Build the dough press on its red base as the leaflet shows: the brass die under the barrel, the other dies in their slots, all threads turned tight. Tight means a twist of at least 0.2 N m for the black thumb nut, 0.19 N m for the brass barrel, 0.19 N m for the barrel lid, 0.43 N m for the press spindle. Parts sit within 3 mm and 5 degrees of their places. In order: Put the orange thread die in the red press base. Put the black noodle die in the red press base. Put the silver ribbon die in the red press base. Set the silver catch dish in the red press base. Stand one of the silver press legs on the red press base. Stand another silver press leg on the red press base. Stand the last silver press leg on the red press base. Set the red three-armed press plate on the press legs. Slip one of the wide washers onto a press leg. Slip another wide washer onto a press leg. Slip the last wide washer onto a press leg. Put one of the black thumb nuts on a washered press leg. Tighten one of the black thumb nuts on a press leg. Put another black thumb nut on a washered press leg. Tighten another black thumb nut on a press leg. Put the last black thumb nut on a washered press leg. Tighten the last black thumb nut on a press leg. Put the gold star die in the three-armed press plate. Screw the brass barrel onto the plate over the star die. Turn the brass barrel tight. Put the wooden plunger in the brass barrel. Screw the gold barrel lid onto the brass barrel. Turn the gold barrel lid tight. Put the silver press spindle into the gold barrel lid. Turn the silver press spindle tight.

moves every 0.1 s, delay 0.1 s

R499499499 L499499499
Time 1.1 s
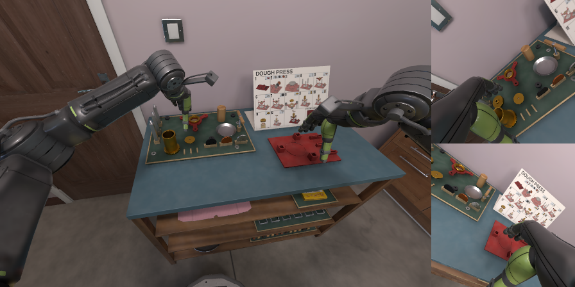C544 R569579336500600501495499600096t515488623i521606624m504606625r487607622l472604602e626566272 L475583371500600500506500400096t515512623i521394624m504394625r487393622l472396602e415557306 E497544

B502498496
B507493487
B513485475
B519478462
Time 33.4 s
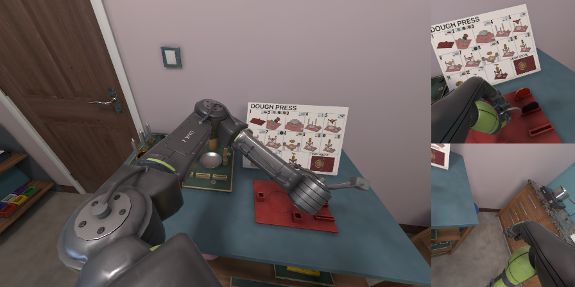C538 R625580236501600500578499563096t515488623i521606624m504606625r487607622l472604602e607568153 L579614331546589505492510401000t514462624i523449626m504448624r490458556l478459551e498557350 E551538

L525519486e526514485
L512520493e515513490
L503512498
hold
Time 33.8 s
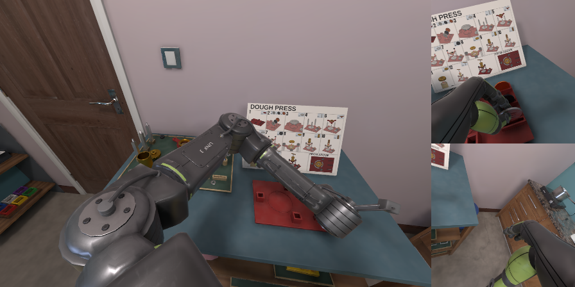C538 R625581236500600500578499563096t515488623i521606624m504606625r487607622l472604602e606568153 L591624324545589505492510401000t514462624i523449626m504448624r490458556l478459551e511563343 E551538

hold
hold
hold
Lt502478490i497514493r499499499l500499500
L498500501
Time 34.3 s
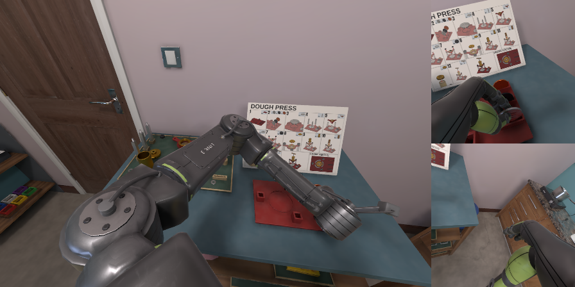C538 R625581236500600500578499563096t515488623i521606624m504606625r487607622l472604602e607568153 L592624324546589505492510401000t514462624i523449626m504448624r490458556l478459551e511564343 E551538

L497500501
L497499500499499500500
hold
L499499500500500500500
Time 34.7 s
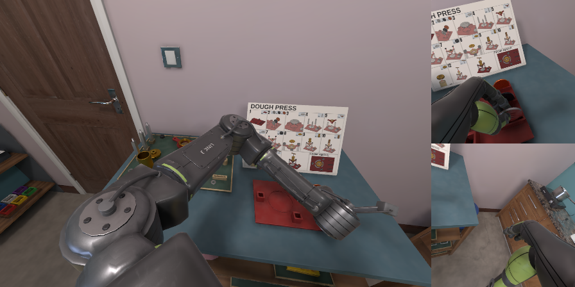C538 R625581236500600500578499563096t515488623i521606624m504606625r487607622l472604602e607568153 L591624324546589505493509401000t514462623i522449625m504448624r489457556l478458551e511564343 E551538

hold
L499499501499499500500
L499499503497497500500
L499500503
L498502502499499499500
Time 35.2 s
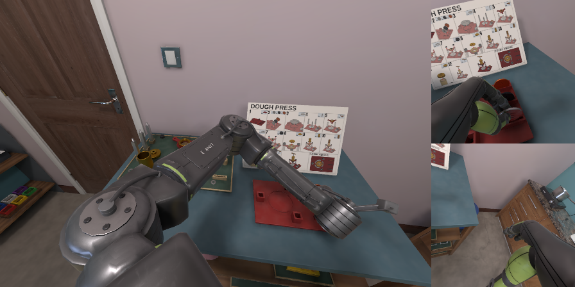C538 R625581236500600500578499563096t515488623i521606624m504606625r487607622l472604602e607568153 L591625325545589504495507400000t514462623i522449625m504448624r489457556l478458551e511564343 E551538

L498504501
L499507500
L499509500500500500500
L499509500
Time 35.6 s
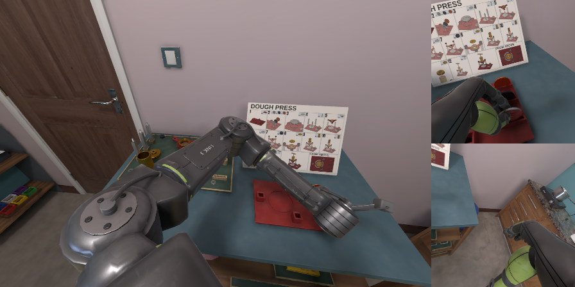C538 R625581236500600500578499563096t515488623i521606624m504606625r487607622l472604602e607568153 L591627325546589504496506400000t514462623i522449625m504448624r489457556l478458551e511566343 E551538

L498507500
hold
hold
L499499500
